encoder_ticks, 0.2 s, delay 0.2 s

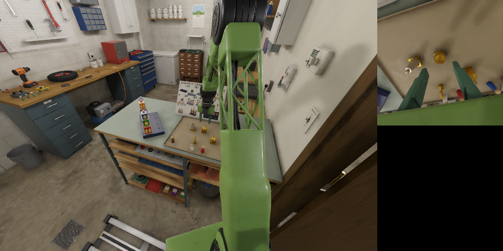R joints 11 33 111 0 36 23, 767 -141 105, 0 0 -100, -56 -83 0, 55. Torso joints 637. Base. Head -14 38. Camera 24 172 691, 77 -20 -61, -25 -97 0
2176,2422,3313,2049,2459,2307,55,637,0,0,2048,1885,2479

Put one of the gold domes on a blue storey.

2175,2431,3318,2045,2444,2310,55,637,0,0,2048,1884,2478
